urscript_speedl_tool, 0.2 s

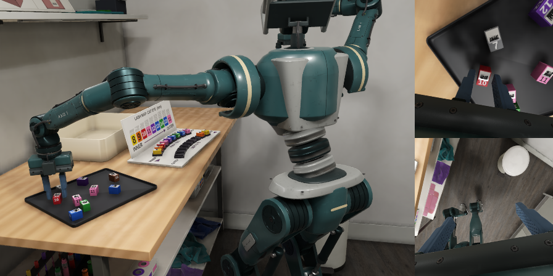R 350 179 1649, 0 100 0, 89 0 46, 110. L -455 465 1008, 1 100 1, 98 -1 20, 31. Base. Camera 1314, -1 29 96, 100 4 0

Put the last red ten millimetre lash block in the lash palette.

speedl(in_tool([0.000, 0.000, 0.000, 0.00, 0.00, 0.00]), a=5) # right
rq_move(0) # right
speedl(in_tool([0.000, 0.000, 0.000, 0.00, 0.00, 0.00]), a=5) # left
rq_move(215) # left
set_base([0.000, 0.000, 0.00])
